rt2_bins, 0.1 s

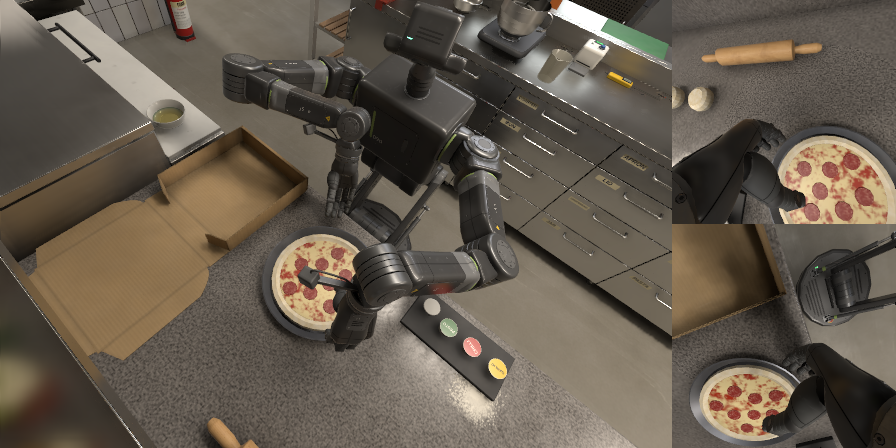R 402 24 87, 77 45 -45, -40 -21 -89, 80, tips 15 -1 124, 21 94 125, 4 94 125, -12 95 122, -28 96 107. L 603 206 132, -32 -40 -86, -71 -50 50, 80, tips 15 0 125, 21 -94 125, 4 -94 125, -12 -95 122, -28 -96 106. Base. Camera 788 266 765, -46 -26 -85, -64 76 12

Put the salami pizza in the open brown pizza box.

0 128 128 128 128 128 128 42 128 128 128 128 128 128 128 128 128 128 128 128 128 128 128 132 121 118 135 128 127 43 128 128 128 128 128 128 128 128 128 128 128 128 128 128 128 128 128 128
